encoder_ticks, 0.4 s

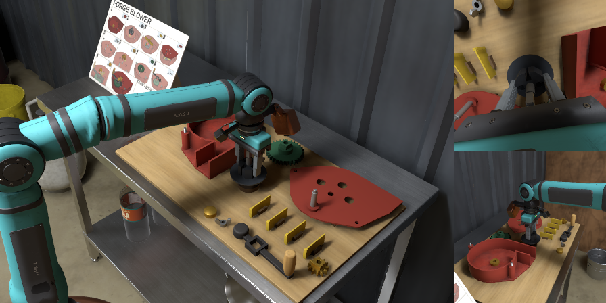R joints 4 -1 99 0 82 -14, 642 -44 81, 0 0 -100, -17 99 0, 52. Base. Camera 47 -880 959, 42 66 -63, 84 -54 0
2096,2032,3175,2045,2983,1888,52,0,0,2048

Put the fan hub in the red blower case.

1999,2052,3098,2045,3040,1984,42,0,0,2048
